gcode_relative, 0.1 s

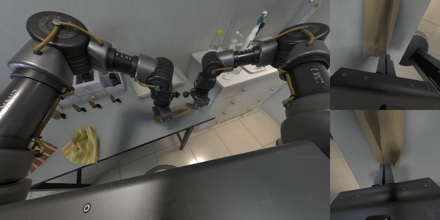R 478 -272 14, 1 0 -100, 97 24 1, 4. L 407 -57 58, 0 0 -100, -97 -24 0, 2. Base. Head -11 55. Camera 120 -14 562, 56 -11 -82, -19 -98 0

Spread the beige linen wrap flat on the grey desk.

T1 G91 G1 X0.0 Y0.0 Z0.0 A0.0 B0.0 C0.0 S0.0
T2 G91 G1 X0.0 Y0.0 Z0.0 A0.0 B0.0 C0.0 S0.7
